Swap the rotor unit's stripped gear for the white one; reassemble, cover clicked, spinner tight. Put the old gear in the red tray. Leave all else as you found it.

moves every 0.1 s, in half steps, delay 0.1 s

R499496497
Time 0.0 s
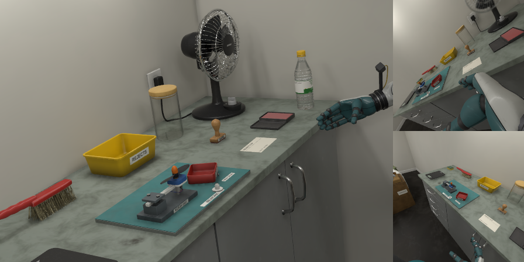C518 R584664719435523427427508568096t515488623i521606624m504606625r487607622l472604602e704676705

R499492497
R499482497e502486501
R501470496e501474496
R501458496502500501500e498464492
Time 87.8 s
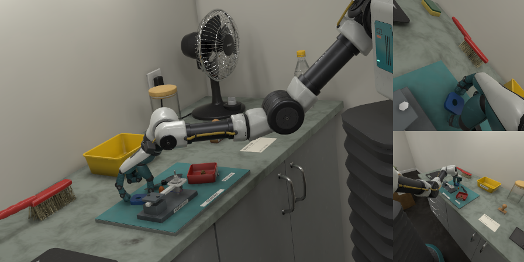C518 R434679662500600500402500520050t515514624i524579625m506579626r490540566l479539560e538630653

hold
R503498499
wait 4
R504496501
Rm500501500
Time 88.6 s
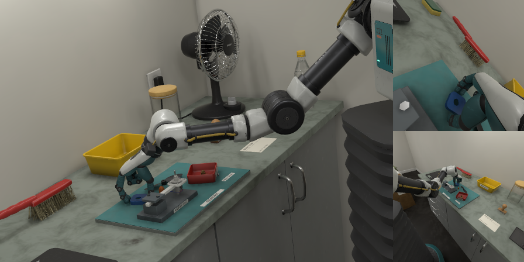C518 R434680662500600500402500520050t515514624i524579625m506579625r490540566l479539560e538630653

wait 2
Rt500505500i500495500m500495500
hold
Rt500505500i500495500m500495500
Rt500504500i500495500m500495500
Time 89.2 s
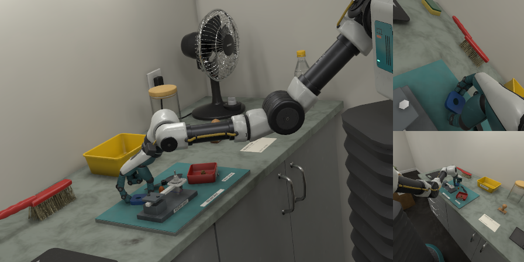C518 R434680662500600500402500520044t515517624i524576625m506576625r490540566l479539560e538630653

Rt500504500i500495500m500495500
Rt500499500i500501500m500495500
Rt500506499i500498499m500498499
Rt501517496i499493498m500493497r500500498l500500498
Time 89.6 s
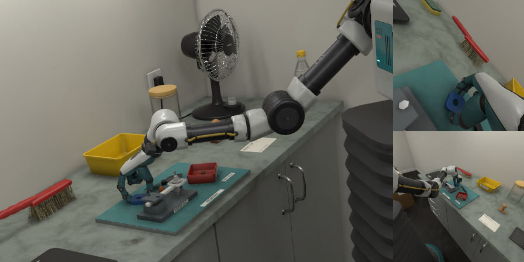C518 R434680662500600500402500520040t515518625i524573626m506573626r490540566l479539560e538630653

Rt502528493i498487498m499489496r500500497
Rt502529492i498486497m499487495l501500497
R502490497i499485497m499486496r500500497
R504480498r500500497l501501498
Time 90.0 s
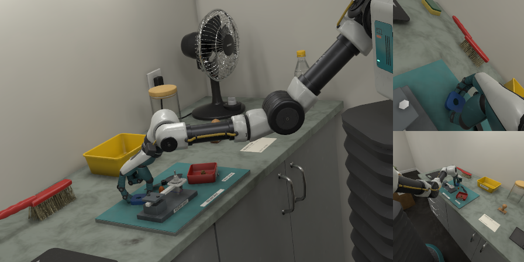C518 R434680662500600500402500520036t515521624i523572625m506572625r490540563l479539557e538630653

R504468498500502500500l500500498
R506460499500506500500r500500497l500500498
R509450497500512500500
R519440496500516500500r500501497l500501498
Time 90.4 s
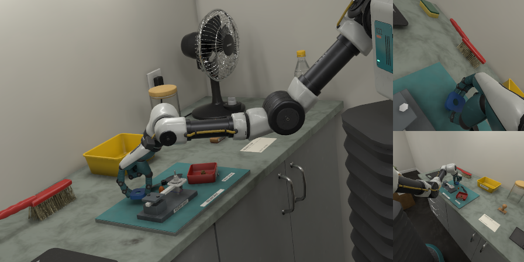C518 R435675662500600500402500522036t515520624i524572625m506572625r490540560l479540555e539631653

R535434495500518500500
R552436491500520500500
R567446490500520500500r500501498l500501498
R579460491501522498500
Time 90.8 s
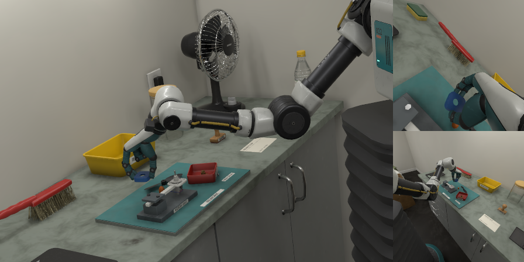C518 R441662661499600500406499535036t515521624i524572625m506572625r490541558l479541553e542634651

R579474491501522498500
R569488491501518498500r499501499
R554498491499512497500
R539506495499510497500
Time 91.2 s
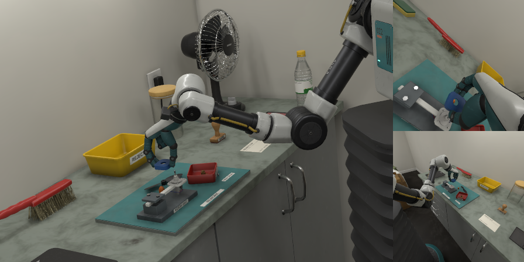C518 R457656660499600500413499549036t515521624i524572625m506572625r490542556l478541551e551642647

R524508497
hold
hold
hold
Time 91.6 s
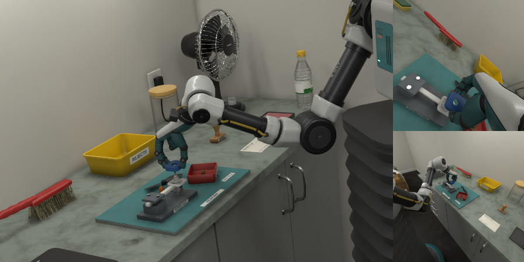C518 R462658659500600500415500553036t515521624i524572625m506572625r490542556l478541551e555644646

hold
R501502498500502500500t503532490i498484496m500485495r500501500
R501510498500504500500t504534488i498483495m500484494
R501520498t504535488i497482495m500483494
R501524498m499483494
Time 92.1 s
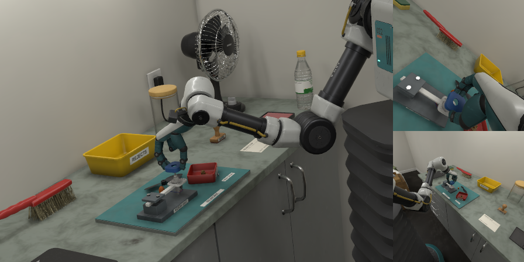C518 R462659659500600500416500554036t515521624i524572625m507572625r490543556l478541551e555644646

R503526499
R504524498499500502500
R504520498
R501512498
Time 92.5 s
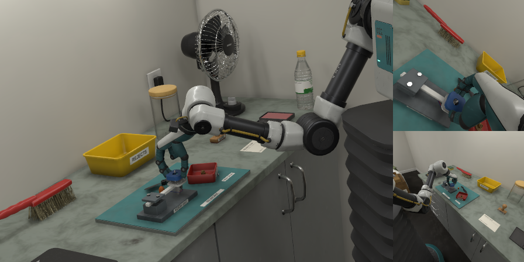C518 R462665659500600500416500554036t515521624i523572625m506572625r490543556l478541551e558646647

R501510498
R504510498
R504514498
R503518499
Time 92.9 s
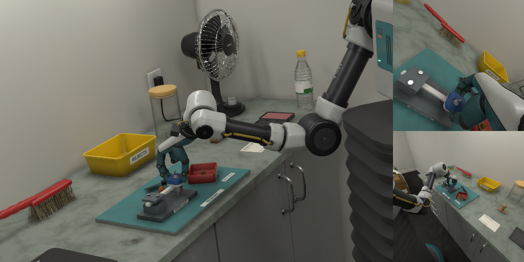C518 R462668659499600500416500554036t515521624i523572625m506572625r490543556l478541551e559646647

R503522499
R504526498
R504528498
R501528498
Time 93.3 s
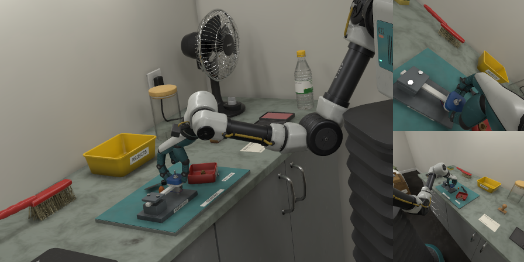C518 R462668659498600499416499554036t515521624i523571625m506571625r490543556l478541551e559646647

R501528498
hold
R504518498
R504508498
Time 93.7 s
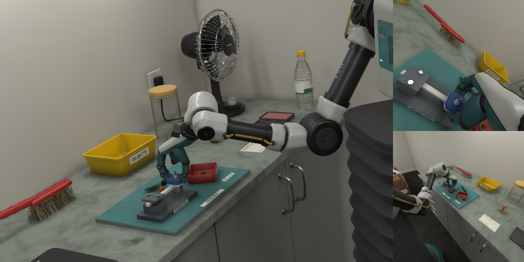C518 R462668659498600499416499554036t515520624i523571625m506571625r490543556l478541551e559646647

R502500497
R502496497
R504492498
R504490498
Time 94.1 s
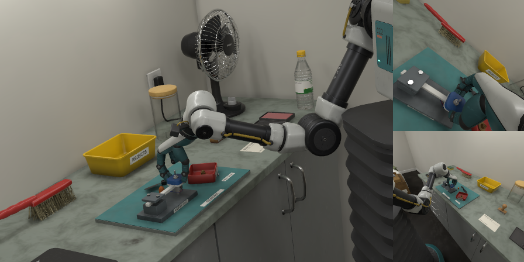C518 R462668659500600499416500554036t515520624i523571625m506571625r490543556l478541551e558646647

hold
hold
R501490498500498500500t501518496i500491498m500491497
Rt500499500i500499500m500499500
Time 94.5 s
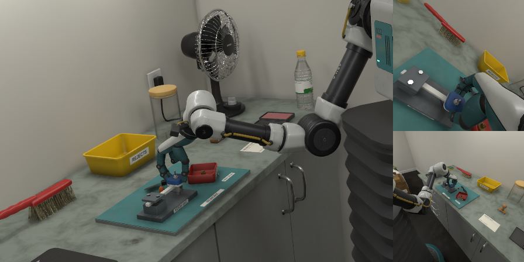C518 R462668659500600499416500554036t515521624i523571625m506571625r490543556l478541551e559646647

Rt500498500i500502500m500502500
R504490498500502500500t500496500i499504500m500504500
R504490498t500494500i500508500m500508500r500499502l500499501
R502488497t500495500r500500504l500499504
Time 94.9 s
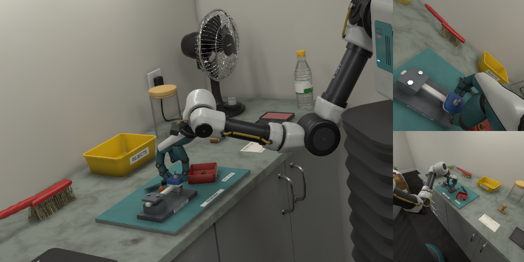C518 R462667659500600499416500554041t516517624i523574625m506574625r490543556l478541551e558646647

R501480498t500498500i501503500m500504500r500499504l500499503
R501470498r500498507l501499505
R503466499l501499504
R502466501l501499504
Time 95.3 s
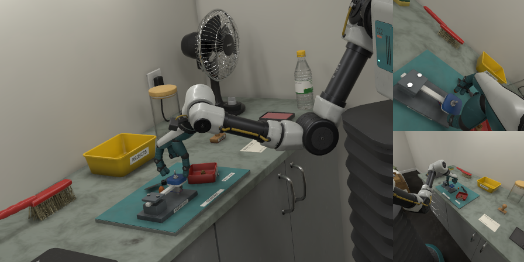C518 R462663659500600499416501554051t516513624i523580625m506580626r490541561l478540555e557645646

R496472517500506500500r500500502
R487478537500512500500l500500502
R478492558500516500500t499501500r500500501
R471504572502518501500
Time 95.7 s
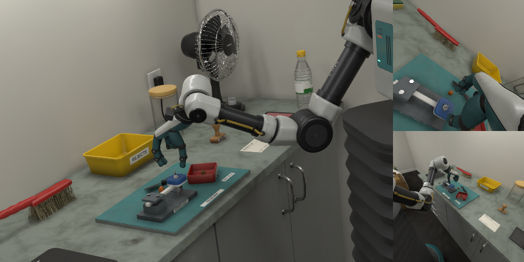C518 R461657663500600499418501558051t516514624i524579625m506580625r490540565l479539559e553643649

R468522580502522501500
R469538578500524500500
R475552563502524501500
R485558540502520501500
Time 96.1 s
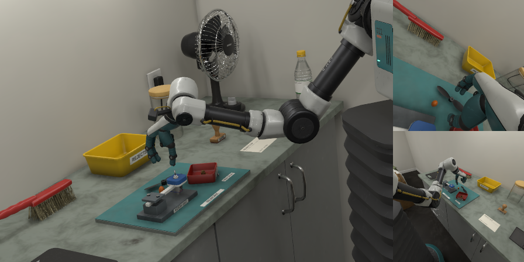C518 R453663680501600499429501570050t515514624i524579625m506580625r490540566l478539560e547639660

R494552520502516501500
R500540507502512501500
R502522501
R503506499
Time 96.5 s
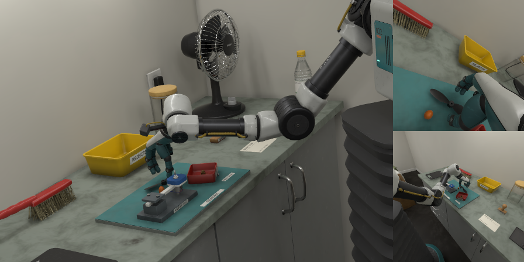C518 R451674686501600500438500579050t515514624i524579625m506580625r490540566l478539560e546637661

hold
hold
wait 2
R502496497
R501496496
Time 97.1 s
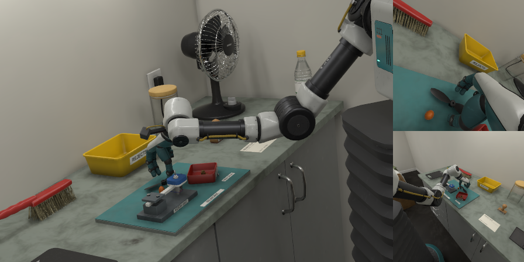C518 R451676687500600500438500579050t515514624i524579625m506580625r490540566l478539560e546638661

hold
hold
hold
R503500499t500512500i500488500m500488500
R502506501
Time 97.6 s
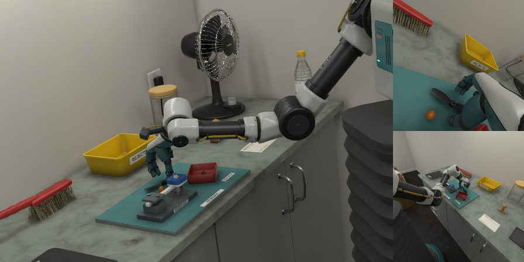C518 R450676686500600500438500579050t515515624i524579625m506580625r490540566l478539560e546637660

R503512499t500504500i500496500m500495500
R503516499t501509498i500496499m500496498r500500499l501500499
R504514498t500503500i500498500m500497500r500500501l501500500
R501506498t501509498i499494499m500494498r500500499l500500499
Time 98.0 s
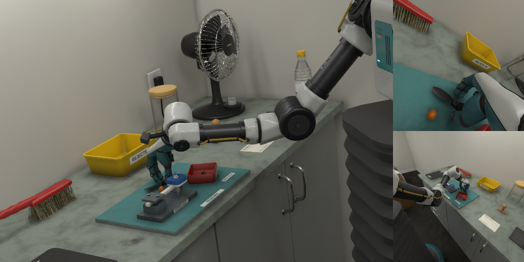C518 R451679687500600500438500579028t515526624i524569625m506569625r490540566l479539559e546638660

R501500498t502518495i499489498m500489497r500500497l500500498
Rt500504499i500498499m500498499r500500499l500500499
Rt501508498i500496499m500496499r500500498l500500498
Rt499488503i501506501m500505502r500500502l500500502
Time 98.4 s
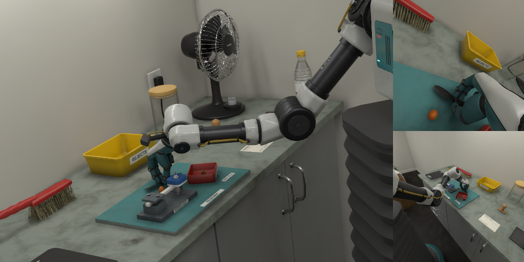C518 R450680686500600500438500579011t516536622i523562624m506563623r490540564l479539558e546638660

Rt499487503m500506502
Rt498486503m500506502
Rt499503501i500498501m500497501
Rt500508500m500495500
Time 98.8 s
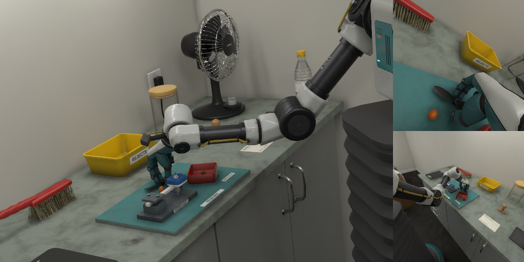C518 R450680686500600500438500579029t515524625i524567625m506568625r490540566l478539560e546638660

Rt500510499i500496500m500494499
Rt500508499i500494500m500494500
Rt500506500m500495500
Rt500504500i500495500m500495500
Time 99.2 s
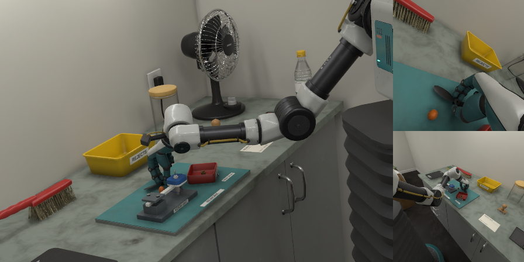C518 R450680686500600500438500579012t515534624i524561626m506561626r490540566l478539560e546638660

Rt500502499i500499499m500499499
R504498498t501507497i499497499m500497498r500500499l501500499
Rt501512495i499496498m500495497r500500497l501500497
Rt502513495i499495498m500493497
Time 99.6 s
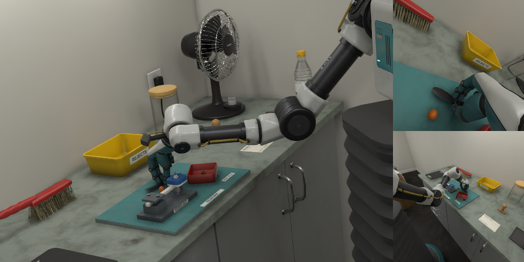C518 R450680687500600500438500579010t515535624i524559625m506560625r490540565l479539559e546638660

R501492498t501507498i499497499m500495498r500500497l501500497
R502480497r500500497l501500497
R504472498499498502500m499494498
R503472499499490502500t500507498i500497499r500500497l500500498
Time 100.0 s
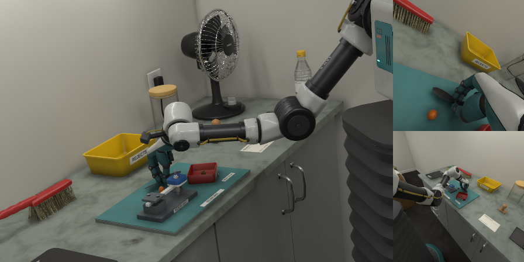C518 R450678686500600500438500579009t515536624i523559625m507560625r490540561l479539555e546638660

R504472498500482500500r500501497l500500498
R503468495500476500500
R503464492498470499500m500495498r500501498l500501498
R506460487497466501500
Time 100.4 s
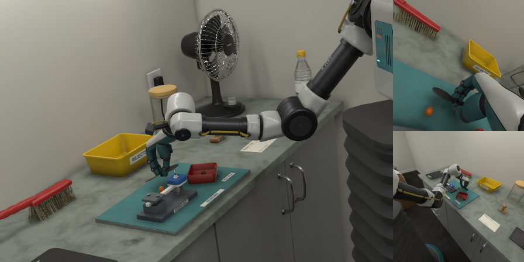C518 R451672686500600500427500569009t515536624i524558625m506560625r490541558l479539553e548639663

R510458482499464502500
R512460479499464502500r500501499l500501499
R511462476497464501500
R512468472497464501500
